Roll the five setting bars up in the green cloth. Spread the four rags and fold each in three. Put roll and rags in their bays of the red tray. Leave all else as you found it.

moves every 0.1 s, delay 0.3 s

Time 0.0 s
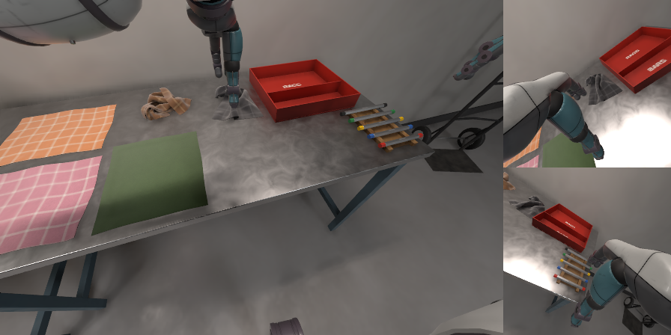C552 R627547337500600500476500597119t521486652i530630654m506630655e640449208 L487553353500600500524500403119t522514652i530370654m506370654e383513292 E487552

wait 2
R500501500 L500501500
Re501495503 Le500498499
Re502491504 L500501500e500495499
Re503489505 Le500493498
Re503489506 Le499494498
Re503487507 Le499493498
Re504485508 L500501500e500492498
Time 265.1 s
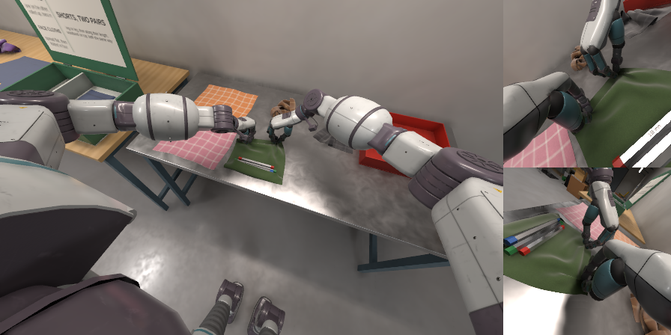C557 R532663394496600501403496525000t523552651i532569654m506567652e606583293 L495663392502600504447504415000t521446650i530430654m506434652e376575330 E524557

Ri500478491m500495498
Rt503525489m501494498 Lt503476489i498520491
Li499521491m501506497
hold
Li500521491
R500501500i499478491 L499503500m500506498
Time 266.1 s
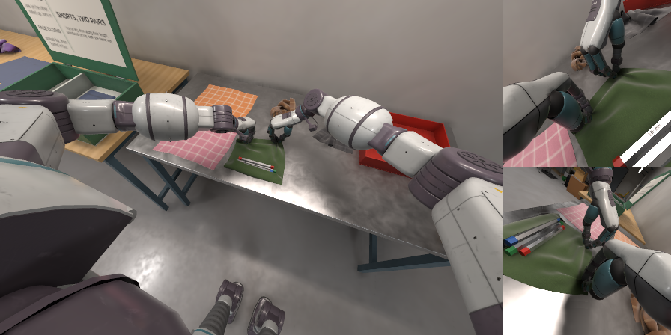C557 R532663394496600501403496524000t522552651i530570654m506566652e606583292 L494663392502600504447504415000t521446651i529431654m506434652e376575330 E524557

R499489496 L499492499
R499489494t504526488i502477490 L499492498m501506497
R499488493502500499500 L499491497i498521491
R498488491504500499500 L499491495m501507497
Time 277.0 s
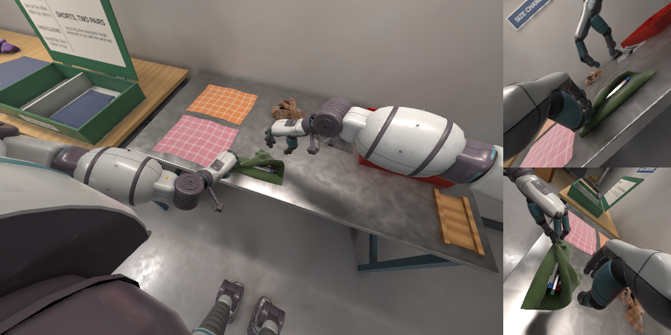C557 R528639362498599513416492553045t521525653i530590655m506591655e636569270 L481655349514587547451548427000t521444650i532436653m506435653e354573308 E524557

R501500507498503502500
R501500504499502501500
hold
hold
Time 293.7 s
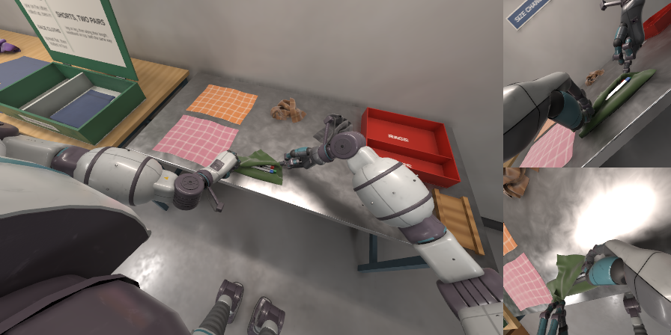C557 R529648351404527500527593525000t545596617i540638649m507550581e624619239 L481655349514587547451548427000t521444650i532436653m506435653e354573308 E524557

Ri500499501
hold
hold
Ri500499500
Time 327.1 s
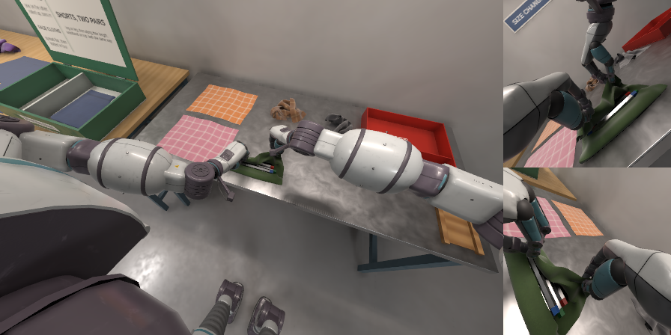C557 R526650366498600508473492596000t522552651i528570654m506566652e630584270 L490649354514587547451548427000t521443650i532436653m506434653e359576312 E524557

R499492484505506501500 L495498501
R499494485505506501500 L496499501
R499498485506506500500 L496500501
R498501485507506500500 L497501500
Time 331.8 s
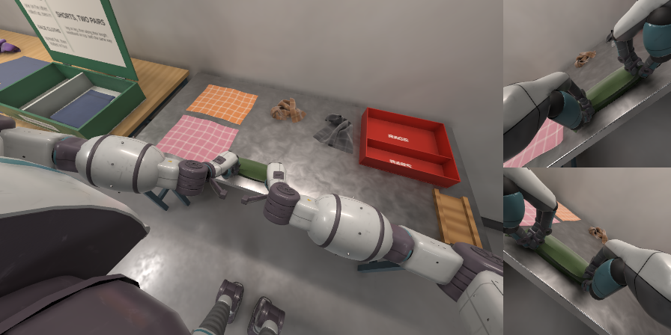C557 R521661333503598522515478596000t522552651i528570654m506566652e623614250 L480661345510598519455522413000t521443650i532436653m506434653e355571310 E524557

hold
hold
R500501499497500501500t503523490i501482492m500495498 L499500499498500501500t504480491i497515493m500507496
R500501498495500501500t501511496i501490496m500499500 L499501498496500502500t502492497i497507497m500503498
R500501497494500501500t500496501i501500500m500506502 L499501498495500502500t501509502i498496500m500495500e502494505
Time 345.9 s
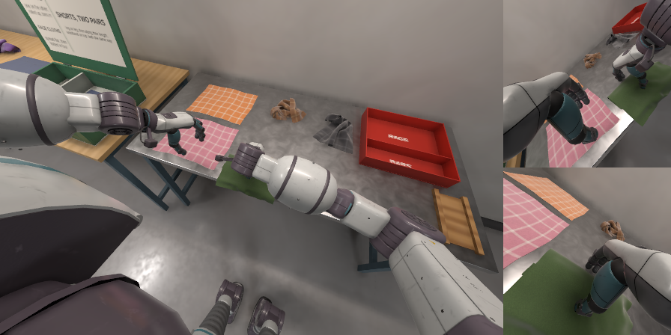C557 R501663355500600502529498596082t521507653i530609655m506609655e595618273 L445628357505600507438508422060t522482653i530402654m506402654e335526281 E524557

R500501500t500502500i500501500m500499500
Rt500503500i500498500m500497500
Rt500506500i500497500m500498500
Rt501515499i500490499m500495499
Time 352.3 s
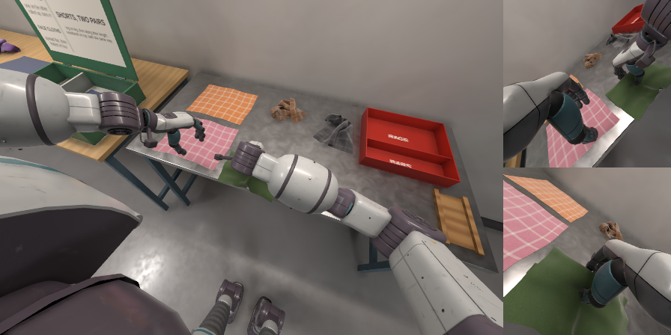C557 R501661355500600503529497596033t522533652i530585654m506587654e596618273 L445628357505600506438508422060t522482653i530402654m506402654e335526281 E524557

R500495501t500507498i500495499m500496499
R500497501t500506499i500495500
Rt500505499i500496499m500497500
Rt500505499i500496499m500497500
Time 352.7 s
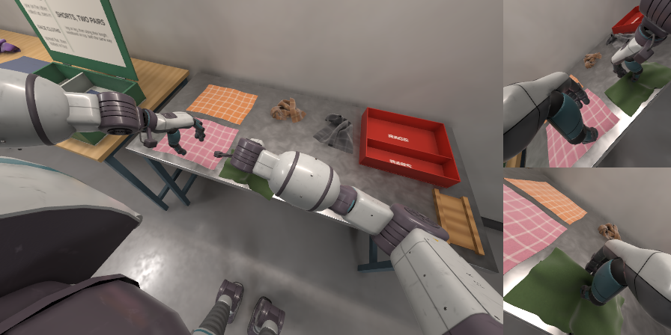C557 R501658355500600503529497596020t522541651i530580653m506583653e596616274 L445628357505600506438508422060t522482653i530402654m506402654e335526281 E524557

Rt500506499i500495499m500496500
Rt501506499m500496500
Rt501506498i500495499
Rt501507498i500494498m500496499
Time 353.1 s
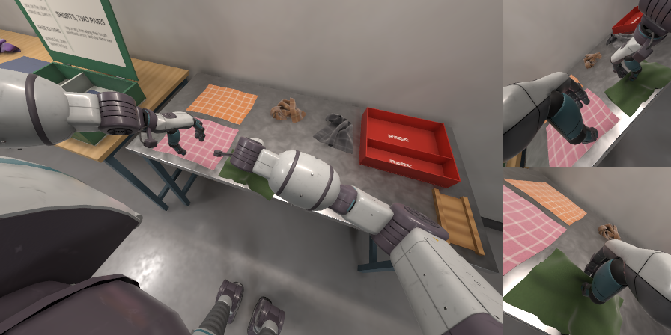C557 R501657356500600503529497596010t522547650i530575652m506579653e596616274 L445628357505600506438508422060t522482653i530402654m506402654e335526281 E524557

Rt500507498i500493498m500496499
Rt500507498
Rt500508497i500492498m500497499
Rt500509497i500492498m500497500
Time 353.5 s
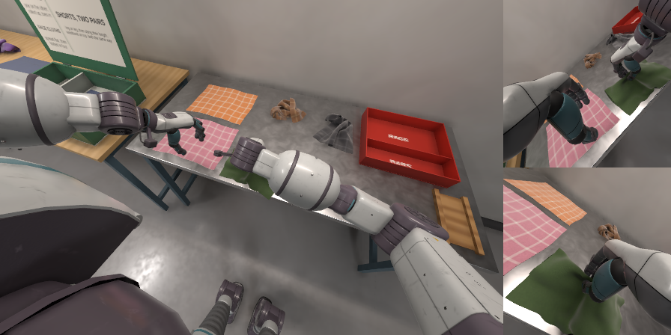C557 R501657356500600503529497596001t523552649i530572652m506575652e596616274 L445628357505600506438508422060t522482653i530402654m506402654e335526281 E524557

Rt501510496i500491497
Rt501512496i499490497m500497499
Rt501514495i499489496m500496498
Ri499488496
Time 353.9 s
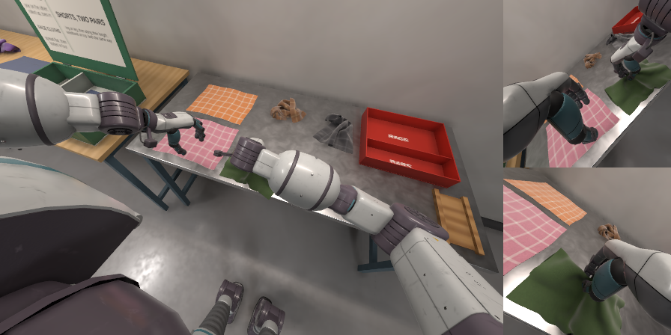C557 R501657356500600503529497596000t523552649i530571652m506572652e596616274 L445628357505600506438508422060t522482653i530402654m506402654e335526281 E524557

Rt501516494i500486495m500496499
Rt502517493m500495499
Rt502518493i500485495
Rt502519492i499484494m501494498
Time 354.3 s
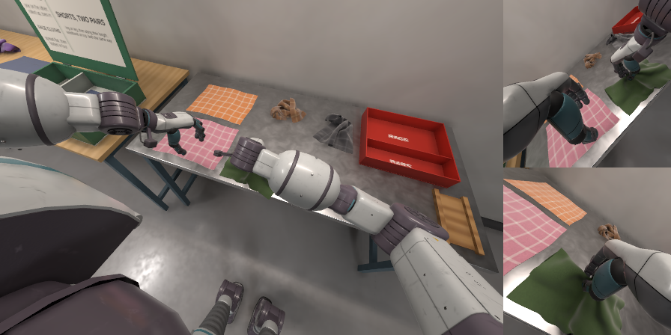C557 R501657356500600503529497596000t523553650i529571653m506570652e596616274 L445628357505600506438508422060t522482653i530402654m506402654e335526281 E524557

R500499500t502520491i499483493
R500498501t502522491i499482493m501493498
R501496501i500481493
R501495501t502522490m500494497
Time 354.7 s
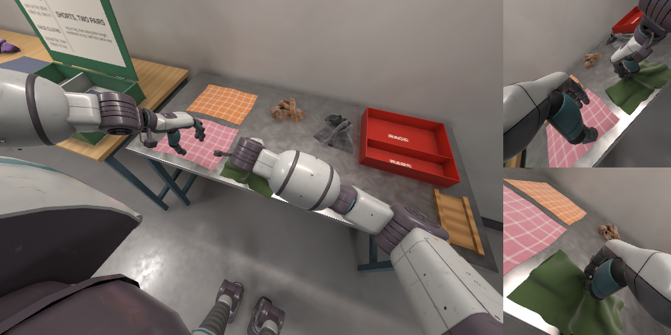C557 R501657356500600503529497596000t523553650i530571653m506569652e596616274 L445628357505600506438508422060t522482653i530402654m506402654e335526281 E524557

R501494501t502523490i500480492m500493497
R500494501i499480492
R500494501t502524489m500493497
R500494501
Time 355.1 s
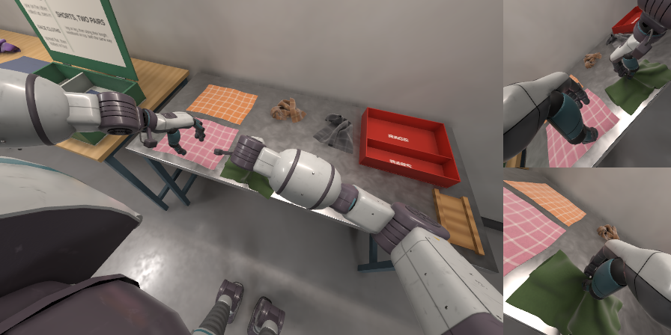C557 R502655356500600503529497596000t523553651i530571654m506568653e596616275 L445628357505600506438508422060t522482653i530402654m506402654e335526281 E524557

R501495501i501479492m500493497
R501496501
hold
Rt503525489i500479491
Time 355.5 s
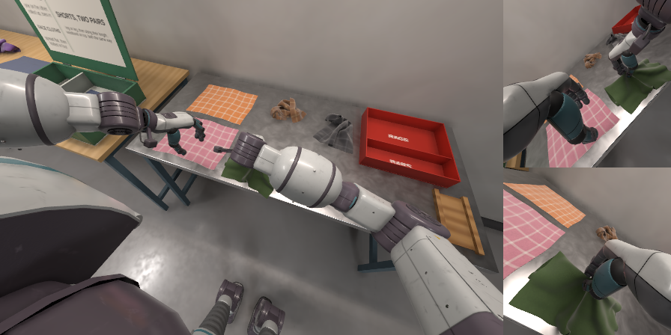C557 R502653356500600503529497596000t522553651i528571654m506567653e596615275 L445628357505600506438508422060t522482653i530402654m506402654e335526281 E524557

Rm501492496
hold
hold
hold
hold
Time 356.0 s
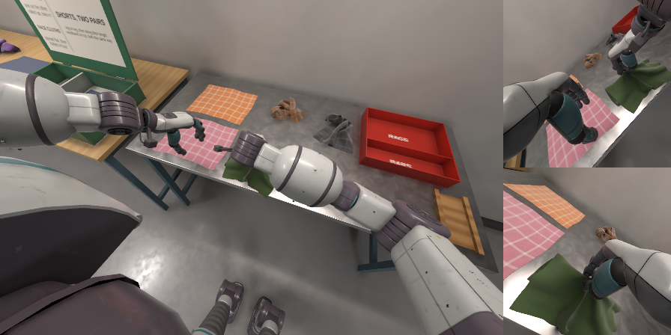C557 R502652357500600503529497596000t523553651i531570654m506567653e596615276 L445628357505600506438508422060t522482653i530402654m506402654e335526281 E524557

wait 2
R499501498 Lt500503500i500496500m500496500
R498503496 Lt500507500i500493500m500493500
R497505494e500500500 Lt500510500i500490500m500490500
R497505493e500500499 Li500493500m500493500
R498504493 Lt500504500
R498503494
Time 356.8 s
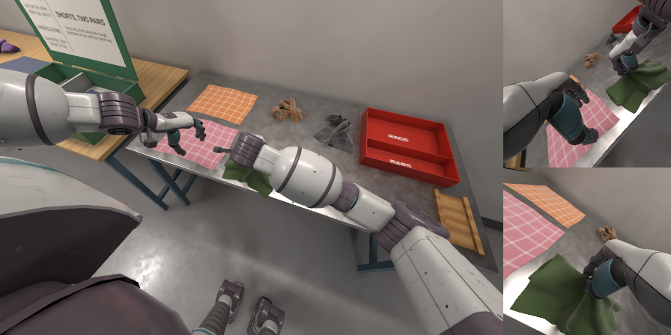C557 R501653356500600503529497596000t523553651i531570654m506567653e596615275 L445628357505600506438508422069t521486653i530397654m506397654e335526281 E524557

R498502495t501517493i498485494m500495498
R498500496t500503499i499494498m500501500
R498500496t499489502i499504500m500507501
R498500496t499491502i500501500m500504501
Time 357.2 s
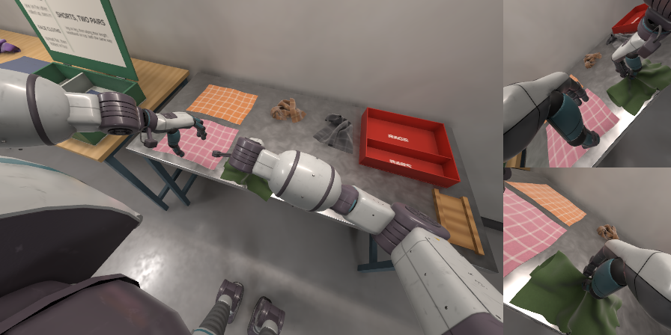C557 R501655353500600503529497596000t523553651i531570654m506567653e596616275 L445628357505600506438508422080t521492653i530392654m506392654e335526281 E524557

R499500497t499487502i500505500m500507501
R499499497t499495501i500503500m500502501
Rt500495500i500505500m500505500
R500498498t500499500i500501500m500501500
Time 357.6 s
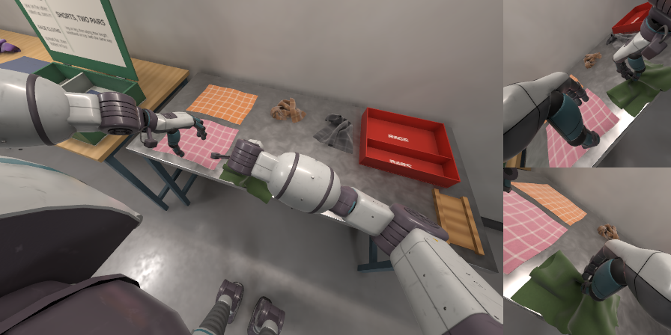C557 R500655351500600503529497596007t522545653i530572654m506572654e596617274 L445628357505600506438508422080t521492653i530392654m506392654e335526281 E524557

R502493499t500496500i500504500m500504500 L502502500
R504488499t500494500i500506500m500506500 L505503501500499500500
R505485499t500491500i500510500m500510500 L510506502500497500500
R507485498t500489500i500511500m500511500 L514508502500495501500
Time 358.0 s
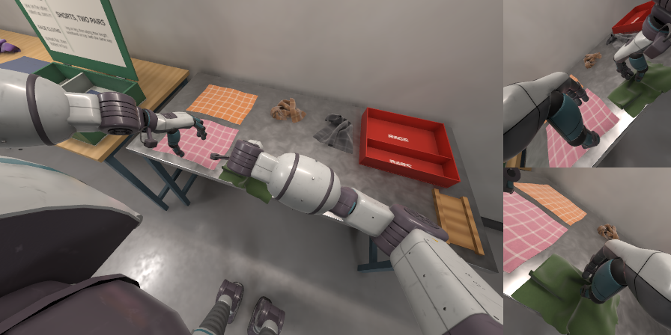C557 R500654350500600503529497596016t521540653i530576654m506576654e596617274 L445628357505600506438508422080t521492653i530392654m506392654e335526281 E524557

R510489497t500488500i500511500m500511500e509493501 L517510502499493501500
R513494497t500488500i500511500m500511500 L520511503499492501500
R518496496t500488500i500511500m500511500 L523513503499492501500
R522497495t500488500i500512500m500511500 L525514503499491501500
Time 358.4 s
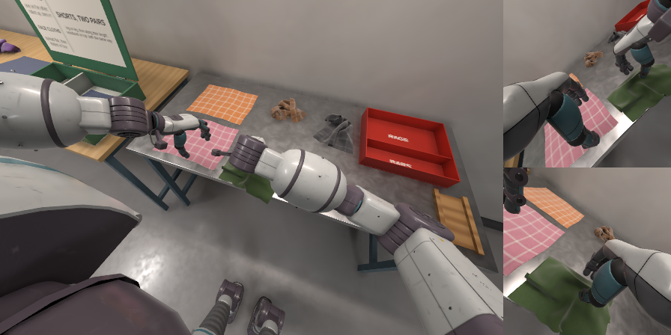C557 R502648350500600503529497596037t521529653i530587654m506587654e598615274 L449631357504600506442508419080t521492653i530392654m506392654e336531285 E524557

R526497495t500488500i500512500m500511500 L525515503499491501500
R527498494t501491500i500509500m500509500e523493487 L525515503499491501500
R527498494 L524514503499491501500
R527498494 L523513503499491501500
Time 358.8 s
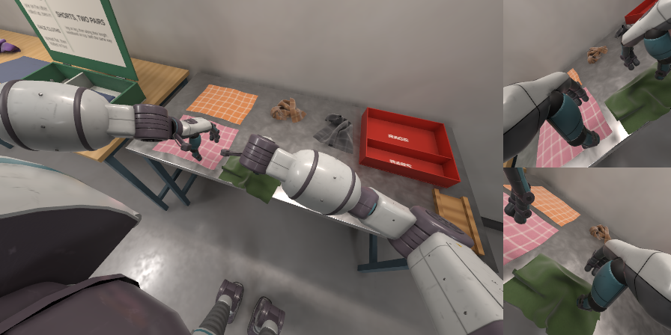C557 R509646348500600503529497596062t521517653i530599654m506599654e604613271 L457635358503600505451506413080t521492653i530392654m506392654e341541296 E524557

R525499494t500499500 L521512502500492501500
R522499495 L518511502500494501500
R517499496e514494490 L514508501500495501500
R512499497 L510506501500496501500
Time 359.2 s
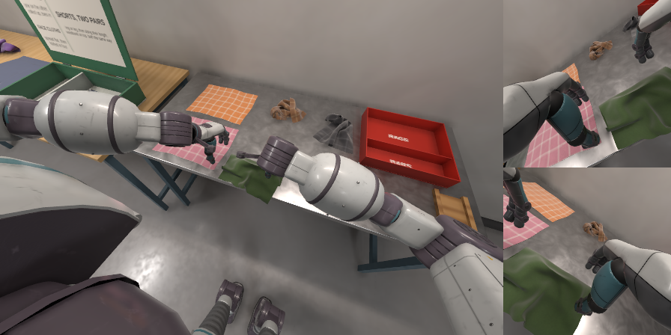C557 R520645346500600503529497596079t522508653i530608654m506608654e614611265 L467641360502600503463503407080t521492653i530392654m506392654e348553307 E524557

R507500499 L505503501
hold
R500500500
hold
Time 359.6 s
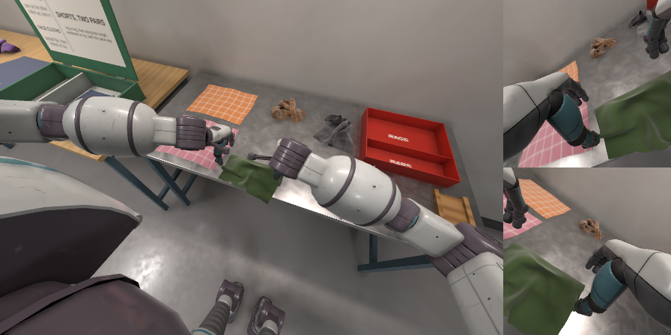C557 R528645344500600503529497596080t521508653i530608654m506608654e620609260 L474645360501600503471503404080t521492653i530392654m506392654e354561313 E524557

R500501500t500502500i500498500m500498500 L500501500t500497500i500502500m500502500
R501506501499501500500t500505500i500494500m500495500 L503507502499501500500t500494500i500506500m500505500
R502512501498502500500 L505513504497502500500
R502519502497503501500t500505500m500496500 L507518506497503501500i500502500m500501500
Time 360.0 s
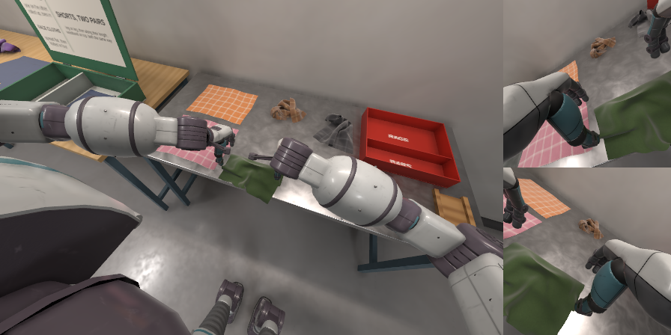C557 R528645344500600503529497596080t521508653i530608654m506608654e620609260 L474645361500600503471503404080t521492653i530392654m506392654e355562314 E524557

R503521502497504501500t500507500i500496500 L509521507497504501500t500489500i500507500m500503500e511509510
R502522502497503501500t500501500i499500500 L507522506497503501500t500499500i500501500m500501500
R502519501498502501500e498504497 L505519504498502501500t500493500i500506500m500504500
R501516500t500498500i500501500e499502497 L502516501t500505500i500497500m500501500
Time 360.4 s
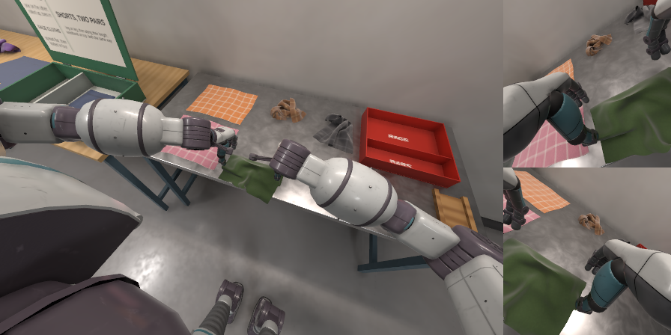C557 R529650345500600500531500595070t521512653i530602654m506603654e619611259 L476650362500600500469500405070t522487653i530397654m506396654e357564315 E524557

R501514500 L501513500500501500500
R500512500 L501512500m500499500
R499511500 L500511500
R500509500 L500509500
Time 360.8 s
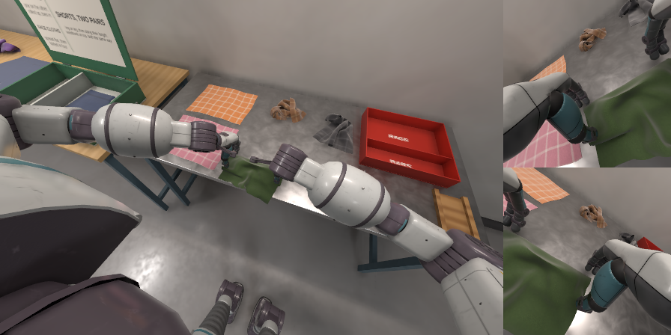C557 R530659345499600497535504594068t521514653i530602654m506603655e618613257 L478659364498600497466496406063t522483653i530400654m506399654e360568318 E524557

R500507500 L500506500
L500504500
hold
hold
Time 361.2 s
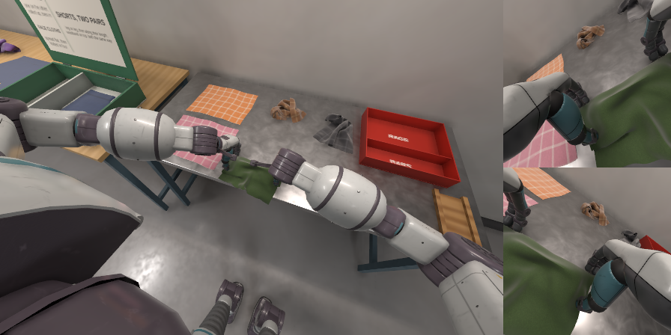C557 R530663345499600497535504594068t521514653i530602654m506603655e617615256 L478663364498600496465496406068t521486653i530398654m506398654e361570318 E524557

hold
R499501501501500499500 L501502500500500500500
R499502500 L502502499501500499500
R498503500 L502503499
R498503500 L502503499
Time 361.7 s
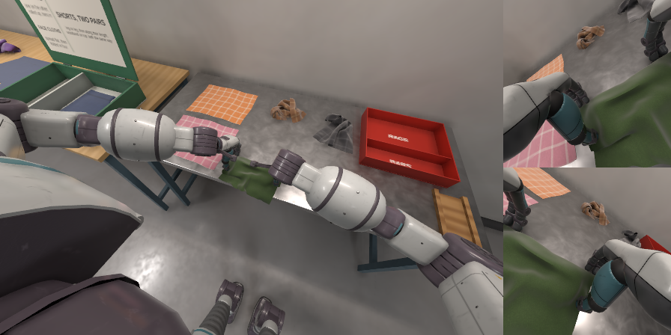C557 R530663345498600497535503594068t521514653i530602654m506603655e617615256 L478663364499600497465497406068t521486653i530398654m506398654e361570319 E524557

Lm500499500
R499503500500500500500
Rt500502500i500498500m500498500 Lt500498500i500502500m500501500
Rt500503500m500499500 Lt501495500i500503500
